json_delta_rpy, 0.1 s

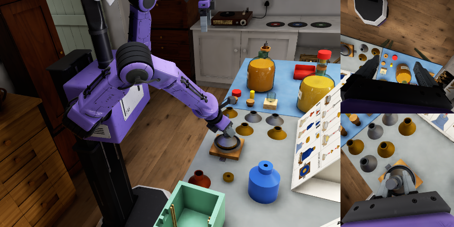R 501 45 87, 35 42 -84, 77 -64 0, 30. L 341 478 385, 0 0 -100, 0 100 0, 94. Base. Camera 594 -819 768, -30 78 -55, 95 29 -11

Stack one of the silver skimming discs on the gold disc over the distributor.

{"right": {"position": {"x": -0.3, "y": 0.0, "z": 1.8}, "grip": 0.61}, "left": {"position": {"x": 9.9, "y": -1.5, "z": -11.0}, "rotation": {"roll": 0.0, "pitch": 1.1, "yaw": 2.0}}}
